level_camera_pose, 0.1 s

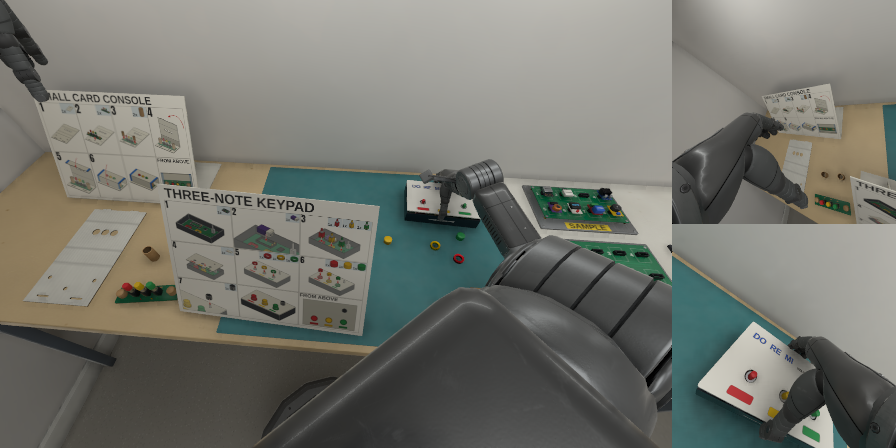R 299 602 548, -1 100 5, 14 -5 99, 96, tips 15 -18 119, 21 114 119, 4 112 122, -12 113 119, -28 105 101. L -400 177 387, 0 100 0, 57 0 -82, 96, tips 15 12 123, 21 -106 124, 4 -106 125, -13 -107 122, -28 -104 102. Base. Head -35 52. Camera 643, 0 79 61, 100 0 0
R575651387499600505514495599096t500500500i500500500m500500500r500500500l500500500 L400544347500600500557500418096t500500500i500500500m500500500r500500500l500500500 B500500500 E500500

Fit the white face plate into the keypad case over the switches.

R575652387t499506502i499494503m500497501r500498500
